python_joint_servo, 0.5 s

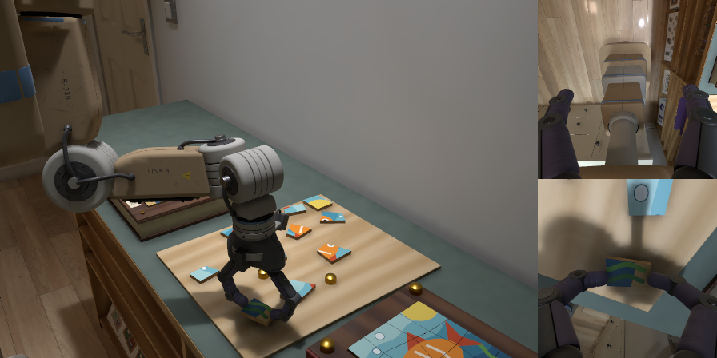R joints -8 -9 117 101 63 -103 -23, -196 -441 25, -1 0 -100, -91 -41 1, 41, tips 0 -29 130, 0 29 131. L joints 116 -15 -94 90 -79 25 -73, 282 -30 330, 0 0 -100, 0 -100 0, 126, tips 0 75 146, 0 -74 147. Torso joints 663. Base. Camera -726 -132 551, 76 -48 -44, -55 -84 -3
right.servo_j([-0.147, -0.158, 2.035, 1.759, 1.092, -1.798, -0.397])
right.gripper.move(0.041)
right.move_thumb(0.000, -0.029, 0.130)
right.move_index(0.000, 0.029, 0.131)
left.servo_j([2.019, -0.260, -1.641, 1.575, -1.376, 0.430, -1.280])
left.gripper.move(0.126)
left.move_thumb(0.000, 0.075, 0.146)
left.move_index(0.000, -0.074, 0.147)
torso.move(0.663)
base.move(0.000, 0.000, 0.000)

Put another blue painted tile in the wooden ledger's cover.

right.servo_j([-0.184, -0.189, 1.992, 1.806, 1.083, -1.849, -0.342])
right.gripper.move(0.027)
right.move_thumb(0.000, -0.020, 0.127)
right.move_index(0.000, 0.015, 0.126)
left.servo_j([2.019, -0.260, -1.641, 1.574, -1.376, 0.430, -1.280])
